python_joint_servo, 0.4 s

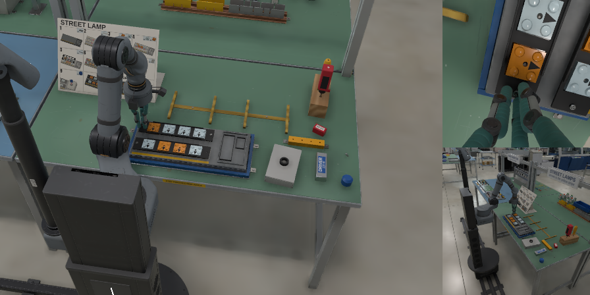R joints -25 29 15 131 -11 40 -163, 470 42 66, 0 -1 -100, -53 -85 1, 12. Torso joints 687. Base. Camera -784 -386 1453, 65 6 -76, 13 -99 3
arm.servo_j([-0.432, 0.513, 0.256, 2.279, -0.192, 0.704, -2.839])
arm.gripper.move(0.012)
torso.move(0.687)
base.move(0.000, 0.000, 0.000)

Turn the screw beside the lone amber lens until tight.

arm.servo_j([-0.433, 0.514, 0.258, 2.278, -0.194, 0.704, -2.835])
arm.gripper.move(0.000)
